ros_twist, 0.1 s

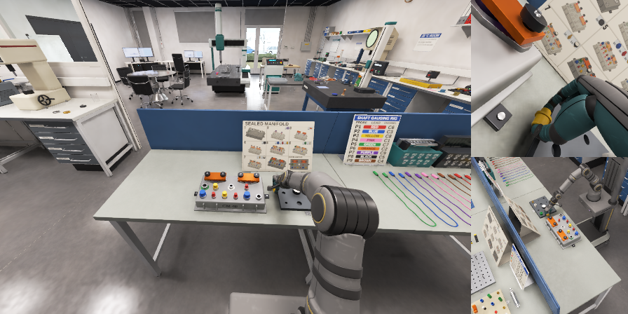R 596 -11 30, 7 1 -100, 100 7 7, 15, tips 13 19 104, 13 56 105, 5 37 54. Base. Camera 27 163 639, 81 4 -59, 5 -100 0

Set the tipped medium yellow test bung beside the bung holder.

twist: {linear: {x: -0.009, y: -0.035, z: 0.112}, angular: {x: 0.00, y: 0.00, z: -0.35}}
gripper: {position: 0.000}
thumb: {thumb_x: 0.000, thumb_y: 0.000, thumb_z: 0.000}
index: {index_x: 0.000, index_y: 0.000, index_z: 0.000}
middle: {middle_x: 0.000, middle_y: 0.000, middle_z: 0.000}
cmd_vel: {linear: {x: 0.000, y: 0.000}, angular: {z: 0.00}}
